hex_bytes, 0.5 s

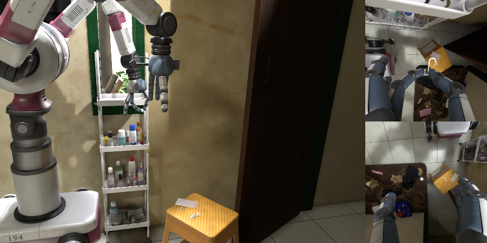R -64 214 886, 0 100 0, -23 0 97, 126, tips 0 -75 145, 23 74 147, 0 74 147, -23 74 147. L -190 363 1342, 20 98 2, 95 -20 22, 5, tips 0 13 145, 23 -83 142, 0 -10 147, -23 -83 143. Camera 1289, 1 30 95, 100 -3 0

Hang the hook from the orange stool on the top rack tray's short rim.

800801800800800800000800800800800800800800800800800800800BDE60944EA1281B7FDFFF800800800800800800800800800800800800
